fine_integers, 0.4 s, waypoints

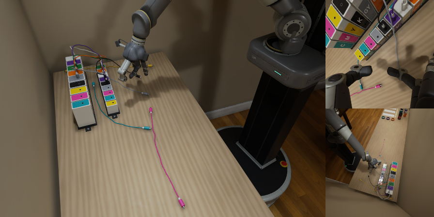R 623 -336 119, 39 4 -92, -77 -53 -36, 36, tips 0 -31 158, 30 125 157, 0 29 160, -30 125 157. Base. Camera 929 532 813, -35 -62 -70, -87 50 0
62260,-33644,11921,-25143,13807,-4851,3584,0,-3057,15792,3034,12471,15703,0,2858,15982,-3034,12485,15679,0,0,0

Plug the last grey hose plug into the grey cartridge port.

54750,-33022,3611,-26588,16049,823,3551,0,-3077,15794,3034,12497,15681,0,2847,15988,-3034,12443,15725,12,-1,1
